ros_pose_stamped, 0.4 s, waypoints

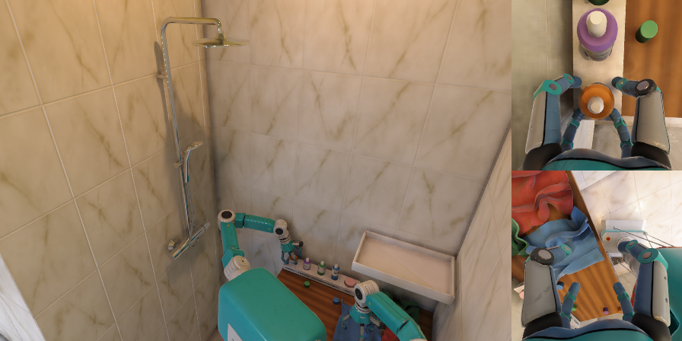R 302 -233 186, 0 0 -100, -71 70 0, 81, tips 0 -47 123, 47 0 123, 0 47 123, -47 0 123. L 453 286 62, 20 -34 -92, -38 -89 24, 60, tips 0 37 123, 37 0 123, 0 -37 123, -36 0 122. Base. Camera -506 -622 1357, 53 69 -49, 79 -61 0
right_pose: {position: {x: 0.3020, y: -0.2330, z: 0.1864}, orientation: {x: 0.385, y: -0.923, z: -0.001, w: 0.001}}
right_gripper: {position: 0.0812}
right_thumb: {thumb_x: 0.0000, thumb_y: -0.0475, thumb_z: 0.1233}
right_index: {index_x: 0.0471, index_y: 0.0000, index_z: 0.1230}
right_middle: {middle_x: 0.0000, middle_y: 0.0471, middle_z: 0.1230}
right_ring: {ring_x: -0.0475, ring_y: 0.0000, ring_z: 0.1233}
left_pose: {position: {x: 0.4535, y: 0.2864, z: 0.0618}, orientation: {x: 0.964, y: -0.177, z: 0.129, w: 0.150}}
left_gripper: {position: 0.0604}
left_thumb: {thumb_x: 0.0000, thumb_y: 0.0367, thumb_z: 0.1228}
left_index: {index_x: 0.0370, index_y: 0.0000, index_z: 0.1234}
left_middle: {middle_x: 0.0000, middle_y: -0.0371, middle_z: 0.1232}
left_ring: {ring_x: -0.0364, ring_y: 0.0000, ring_z: 0.1223}
base: {forward: 0.0000, left: 0.0000, turn_left: 0.000}

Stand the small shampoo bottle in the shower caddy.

right_pose: {position: {x: 0.3020, y: -0.2328, z: 0.1865}, orientation: {x: 0.385, y: -0.923, z: -0.001, w: 0.002}}
right_gripper: {position: 0.0814}
right_thumb: {thumb_x: 0.0000, thumb_y: -0.0479, thumb_z: 0.1235}
right_index: {index_x: 0.0472, index_y: 0.0000, index_z: 0.1235}
right_middle: {middle_x: 0.0000, middle_y: 0.0472, middle_z: 0.1235}
right_ring: {ring_x: -0.0478, ring_y: 0.0000, ring_z: 0.1234}
left_pose: {position: {x: 0.4528, y: 0.2875, z: 0.0652}, orientation: {x: 0.964, y: -0.177, z: 0.128, w: 0.150}}
left_gripper: {position: 0.0624}
left_thumb: {thumb_x: 0.0000, thumb_y: 0.0368, thumb_z: 0.1228}
left_index: {index_x: 0.0371, index_y: 0.0000, index_z: 0.1233}
left_middle: {middle_x: 0.0000, middle_y: -0.0389, middle_z: 0.1237}
left_ring: {ring_x: -0.0460, ring_y: 0.0000, ring_z: 0.1240}
base: {forward: 0.0002, left: 0.0000, turn_left: 0.000}
